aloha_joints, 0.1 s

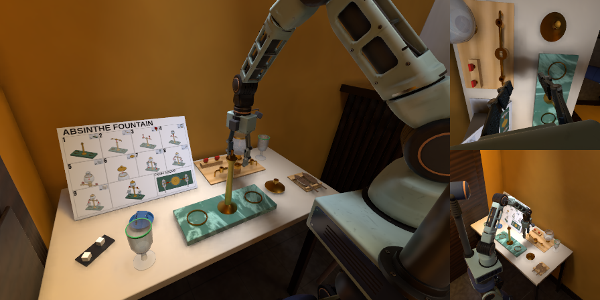R joints -38 40 -21 102 21 42 64, 491 185 140, -1 0 -100, -86 -52 1, 68. Torso joints 392. Base. Camera -164 459 535, 84 -28 -46, -29 -96 6
[-0.660, 0.704, -0.370, 1.779, 0.360, 0.737, 1.126, 0.49, 0.392, 0.000, 0.000, 0.000]

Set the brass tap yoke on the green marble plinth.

[-0.591, 0.811, -0.386, 1.660, 0.415, 0.754, 1.191, 0.49, 0.392, 0.000, 0.000, 0.000]
